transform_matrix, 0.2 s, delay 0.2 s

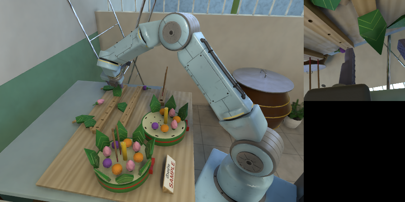R 685 -94 117, 21 -45 -87, 96 26 9, 61. Base. Camera 121 448 547, 47 -68 -56, -82 -57 1
matrix: -0.183 0.961 0.205 0.685 0.854 0.259 -0.452 -0.094 -0.488 0.093 -0.868 0.117; gripper: 0.061
base: 0.000 0.000 0.000

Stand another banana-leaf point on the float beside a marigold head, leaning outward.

matrix: -0.366 0.904 0.221 0.696 0.775 0.428 -0.465 -0.103 -0.515 0.001 -0.857 0.099
